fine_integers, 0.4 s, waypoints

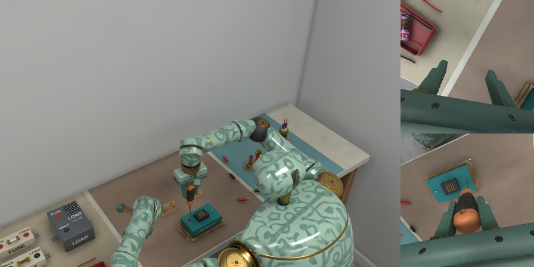R 457 71 218, 1 0 -100, 27 96 0, 33. L 489 306 131, 34 5 -94, 16 -99 1, 66. Base. Camera -365 853 1373, 56 -56 -61, -70 -72 2
45687,7074,21760,4278,31062,-7,3261,48937,30640,13140,-30611,-2510,-5429,6613,0,0,0

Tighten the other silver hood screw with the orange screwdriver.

45575,7049,21756,-10030,29745,5,0,48948,30629,13118,-30614,-2509,-5427,6613,-11,5,1
